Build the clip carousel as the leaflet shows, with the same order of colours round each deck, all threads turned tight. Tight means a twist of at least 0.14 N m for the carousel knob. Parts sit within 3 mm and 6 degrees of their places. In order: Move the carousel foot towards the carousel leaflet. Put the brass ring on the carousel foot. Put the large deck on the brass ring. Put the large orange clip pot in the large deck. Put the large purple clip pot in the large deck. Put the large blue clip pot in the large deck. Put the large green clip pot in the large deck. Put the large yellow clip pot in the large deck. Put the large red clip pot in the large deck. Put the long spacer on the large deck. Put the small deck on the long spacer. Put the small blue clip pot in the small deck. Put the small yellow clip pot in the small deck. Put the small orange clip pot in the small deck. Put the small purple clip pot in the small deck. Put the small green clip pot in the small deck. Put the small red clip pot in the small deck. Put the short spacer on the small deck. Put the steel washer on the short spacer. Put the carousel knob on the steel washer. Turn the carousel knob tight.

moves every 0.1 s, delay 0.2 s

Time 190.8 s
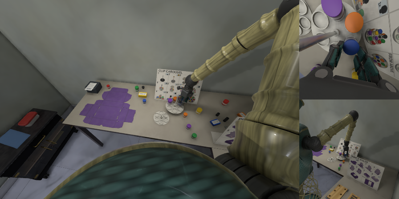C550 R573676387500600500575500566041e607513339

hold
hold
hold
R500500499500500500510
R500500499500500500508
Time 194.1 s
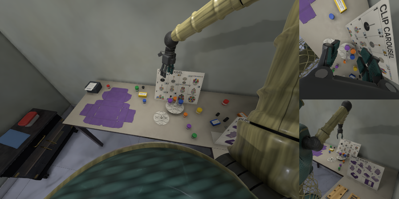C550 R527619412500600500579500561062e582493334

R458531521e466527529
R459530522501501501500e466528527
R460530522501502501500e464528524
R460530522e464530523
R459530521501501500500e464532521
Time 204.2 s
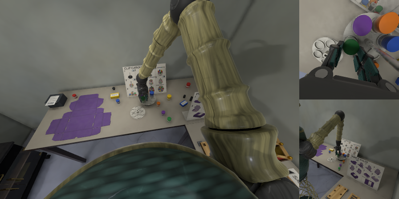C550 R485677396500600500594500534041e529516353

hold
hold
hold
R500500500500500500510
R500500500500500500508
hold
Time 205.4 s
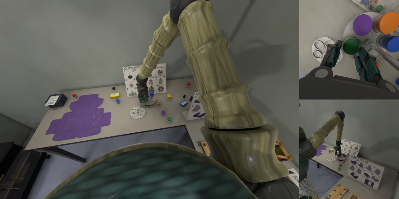C550 R485677396500600500594500534049e529516354

R534486507500501500500
R547494511
R552498513e543499503
R554501512500501500500e545502503
R553501512
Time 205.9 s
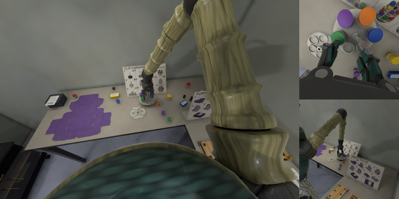C550 R498669399500600500594500534062e541510352

R553501512
R553501512
R552501512500501500500
R550502512e539507498
R546505511500501499500e534509499
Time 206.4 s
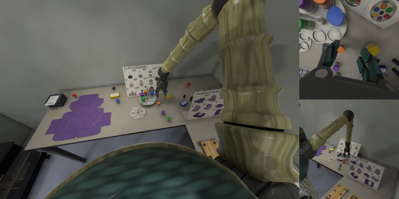C550 R530670406499600500595501533062e570512352

R539509509
R523513506
R507515502
R500510499
hold
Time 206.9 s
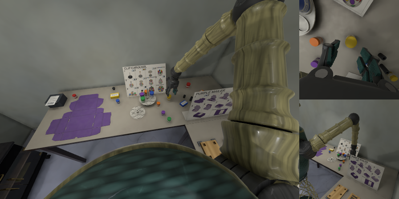C550 R550675411500600500595501531062e581518353

R499499499
hold
hold
hold
hold
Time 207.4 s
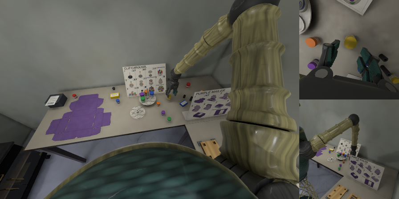C550 R550677411500600500595500531062e580518353

R499499500
hold
R499500500
hold
hold
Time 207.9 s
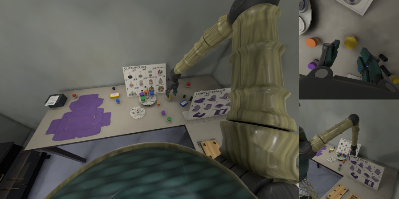C550 R550677411500600500595500531062e580518353

R499506499
R499514499
R500519500
R500518500
R500514499
R500509499
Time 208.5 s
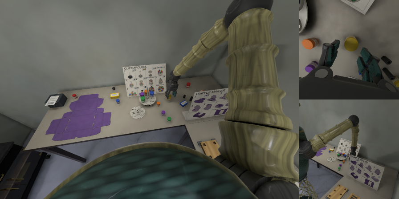C550 R550682411500600500595500531062e579522355

R499504500
hold
hold
R500499499500500500476
hold
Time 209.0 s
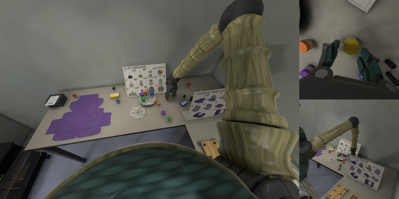C550 R549687411500600500595500531062e578525357

R500500500
hold
hold
hold
R500491500
R497482499
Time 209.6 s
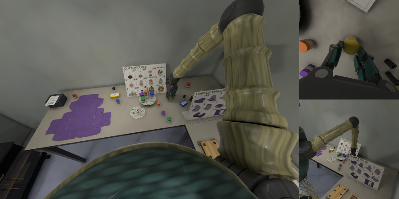C550 R550686411500600500595500531041e578525357

R485477496500501500500e496483492
R471477492
R460479489500501500500
R453481488500502500500
R452483487500502500500
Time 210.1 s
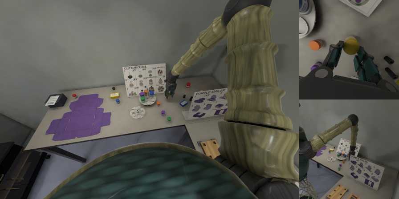C550 R541677409500600500595500530041e571515354

R453485487500502500500e468487496
R455487488e471490496
R459491489499501500500
R467499491
R478507494500501501500
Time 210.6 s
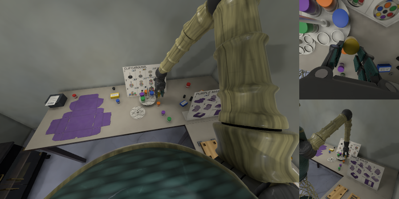C550 R518669403500600501596500527041e556509352

R490512498
R498512500
R500507500500500500500
hold
R500499499
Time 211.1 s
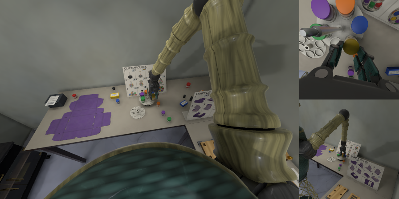C550 R508673400500600500597500526041e547511353

hold
hold
hold
hold
R500502500
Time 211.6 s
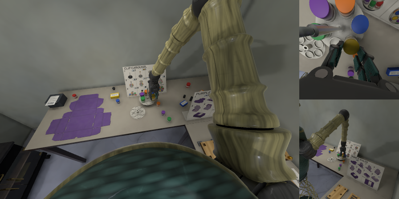C550 R508673400500600500597500526041e546512353

R501505500
R501506501
R500506501
R500506500
R500505499
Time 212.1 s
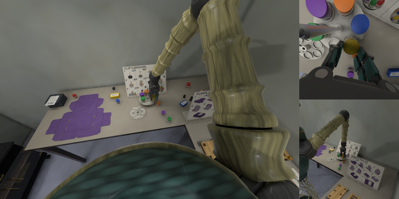C550 R508675400500600500597500526041e546513354

R500503500
hold
hold
hold
R500499499500500500510
R500500499500500500508
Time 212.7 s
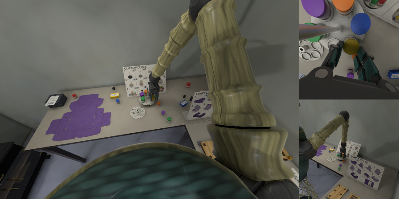C550 R508677400500600500597500526041e545515355

hold
hold
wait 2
R499490500
R502482501500500500513
R513481507
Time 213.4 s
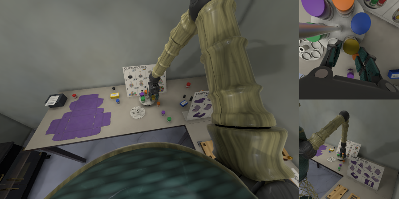C550 R508677400500600500597500526049e546513354

R526485514e530495497
R537492521e537501500
R543497524e539507503
R544500525e538510503
R544500525e536511502
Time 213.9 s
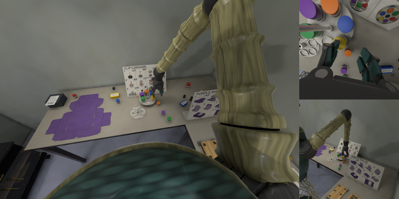C550 R518669406500600500597500526062e557511353

R544500525e534512501
R544500526501501500500e533512500
R544501525e532514500
R544500525e530514500
R544500525e528515500
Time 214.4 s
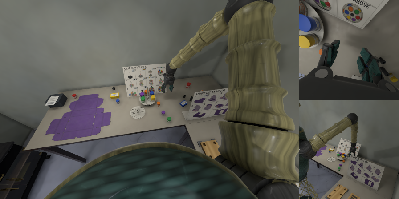C550 R545669421499600500597501525062e581519353

R544500525e527516500
R544501525e527518499
R544501525e524519500
R544500524e521519500
R543499525e519519500
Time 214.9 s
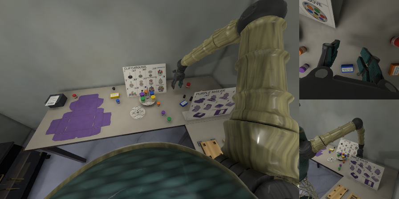C550 R570670435499600500597501525062e597529353

R544500525500501499500e518522501
R544500525
R543502524
R541503523
R536505521
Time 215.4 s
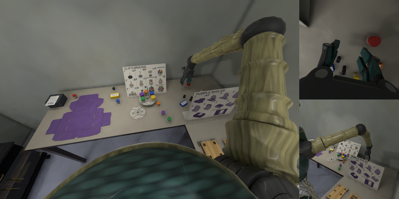C550 R595670449500600499597501525062e606542354

R530508517
R517512510
R504514503
R499509500
hold
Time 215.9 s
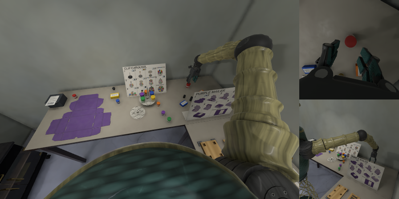C550 R610675457500600499597501525062e608554356

hold
hold
hold
R498506499
R497513498
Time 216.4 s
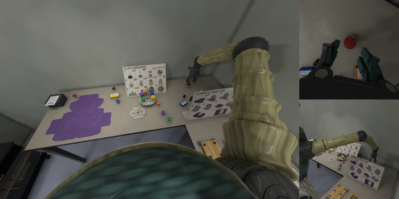C550 R610677458500600500597500525062e608554357

R498517498
R499518499
R499514500
R499509500e502509500
hold
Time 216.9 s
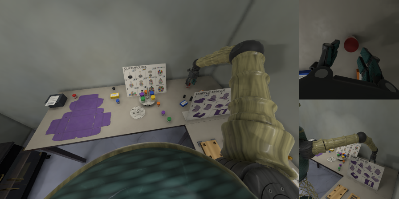C550 R609685457500600499597500525062e606559358

R500500499
hold
R499499499501501500475
hold
R500499500500500500500
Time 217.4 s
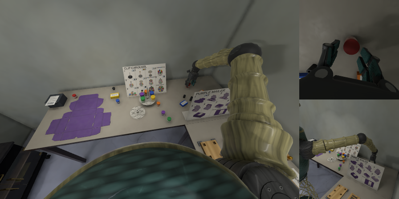C550 R609686457500600500597500525062e607560358

hold
hold
hold
R499490499
R497480497
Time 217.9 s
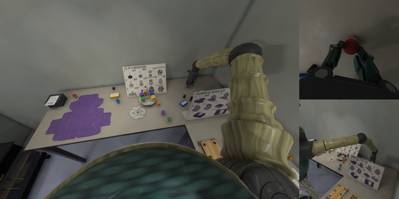C550 R610686457500600500597500524041e607560358

R484476490
R469479482
R459482477
R455485474499501500500
R454487472e487468495
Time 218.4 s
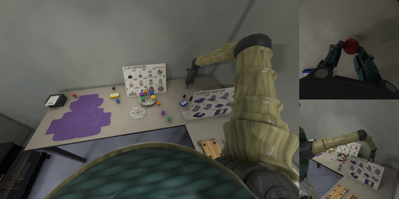C550 R601677452500600501597500524041e605545355

R454487472e486470495
R453487473e482471496
R453488473499501500500e479472497
R453488473
R454488473500501500500
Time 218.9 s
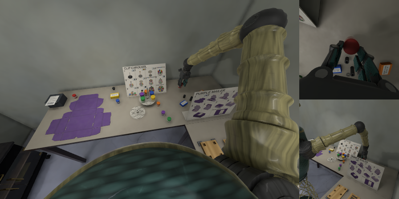C550 R578671439500600501597500523041e598531353

R454488472
R454488472499501501500
R454488473e475480495
R454488473e473480494
R455489474500501500500e470480494
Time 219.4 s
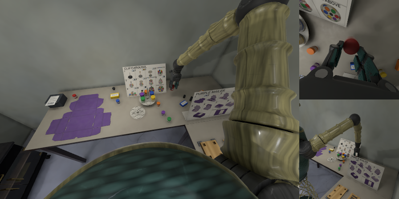C550 R551664422500600500598500521041e581514351

R455490474e469482495
R455491474e469484494
R457493474e468486494
R458496475499501500500e468488495
R459497476e468490495
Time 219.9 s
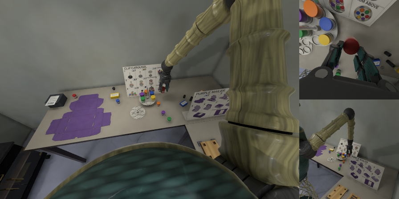C550 R526659408500600501598500520041e562503347

R460501476e468493496
R462505478500501501500e468497497
R466512480e468502500
R471519483e470508503
R482524488500500500500e477514507
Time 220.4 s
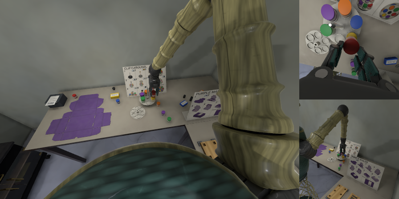C550 R504660395500600500598500518041e543501346

R491526494e484517510
R498522498
R500515500
R500507500
hold
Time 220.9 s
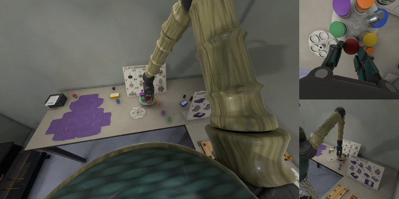C550 R497671391500600500598500518041e535507349

hold
hold
R500500500
hold
hold
R500502500
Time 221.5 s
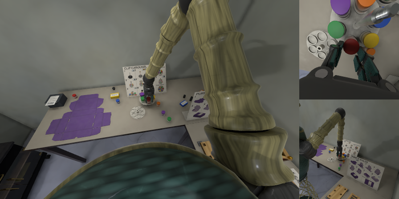C550 R497673391500600500598500518041e534509350

R500505499
R500506499
R500505500
R500505500
R500505499
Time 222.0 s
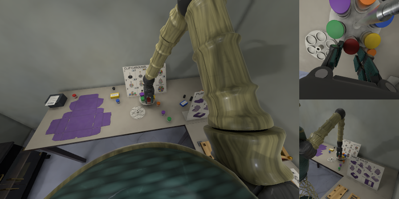C550 R497676391500600500598500518041e534511351

hold
hold
hold
R500500500500500500510
R500500500500500500508
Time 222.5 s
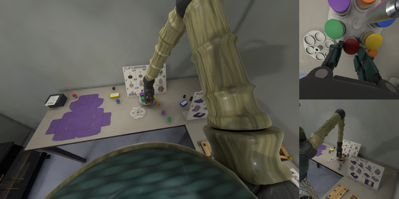C550 R497677391500600500598500518041e533511351

hold
hold
hold
hold
R499490500
R502482501500501500493
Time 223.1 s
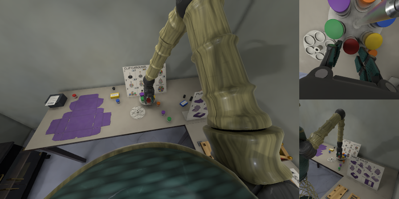C550 R497677391500600500598500518049e533512351

R516481503500505500500
R531485505500509500500
R542491508500512500500
R549497509500514500500e532496500
R551499510500515500500e534499501
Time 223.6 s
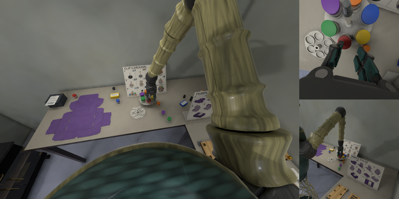C550 R504670392500600500599500511042e539506349

R551500509500515500500e532499500
R551500509500515499500e530500499
R550500509500515499500e529501499
R550500509500515500500e529501498
R551500509500515500500e529502498
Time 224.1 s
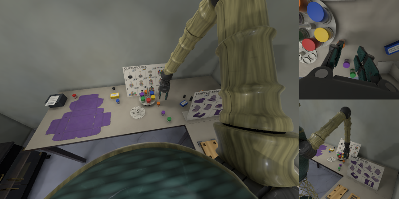C550 R534669398500600500598500480042e561504348

R551500510500514499500e529503498
R550500510500514499500
R550500509500515499500
R550500509500515500500
R550500509500515500500
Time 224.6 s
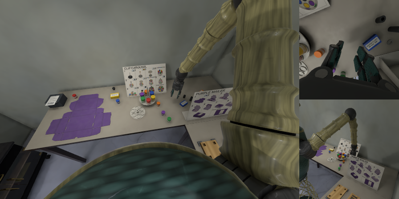C550 R563669403500600500589500453042e578506346

R551500510500515499500
R550501509500515499500
R546502508500514500500e526509496
R542505508500512499500e524511498
R536508506500510499500e517513501
